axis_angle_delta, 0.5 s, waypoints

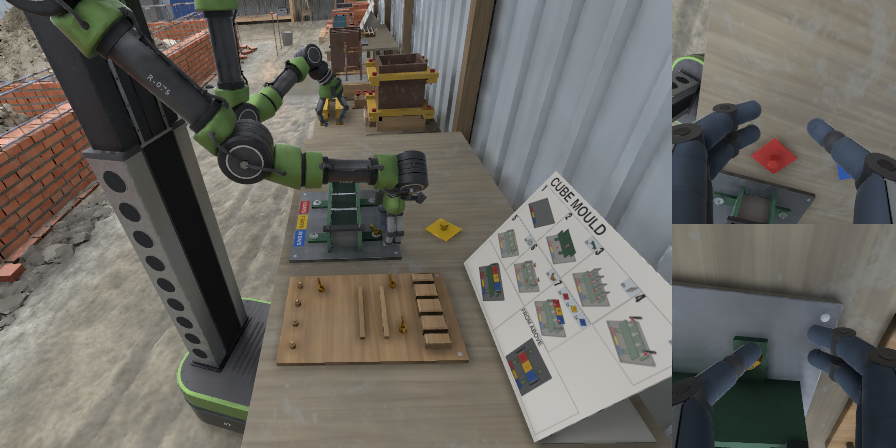R 539 40 897, -9 -5 -99, 45 -89 0, 39, tips 0 -29 145, 12 28 146, -12 28 146. L 254 529 1012, 0 0 -100, 87 50 0, 39, tips 0 29 145, 12 -27 147, -12 -28 147. Base. Camera 637 -702 1500, -25 76 -60, 96 27 -6

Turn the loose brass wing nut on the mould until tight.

right position: -2.7 -2.1 -0.1; rotation: -0.13 0.50 0.86 0.1; gripper: 3.6; thumb: 0.0 0.3 -0.1; index: 0.0 0.0 0.0; middle: 0.0 -0.1 0.0
left position: 0.0 0.0 0.0; thumb: 0.0 0.1 0.0; index: 0.0 0.0 0.0; middle: 0.0 0.0 0.0
base: 0.0 0.0 0.0
